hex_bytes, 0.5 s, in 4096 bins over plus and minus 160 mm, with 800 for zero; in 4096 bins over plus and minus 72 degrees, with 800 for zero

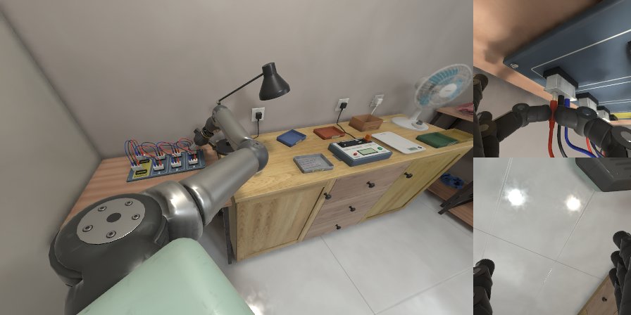R 480 557 -187, 0 100 0, -71 0 71, 126, tips 0 -75 145, 23 74 147, 0 74 147, -23 74 147. L -242 503 731, -59 75 30, -42 3 -91, 1, tips 0 11 129, 23 -76 146, 0 -8 131, -23 -76 145. Base. Head 45 38. Camera 551, 0 62 79, 100 0 0

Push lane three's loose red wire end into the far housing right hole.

8007F780480080080000080080080080080080080080080080080080083280583A800800800FFF8007C17CB8007F07F18008667A68007F4801800800800800800
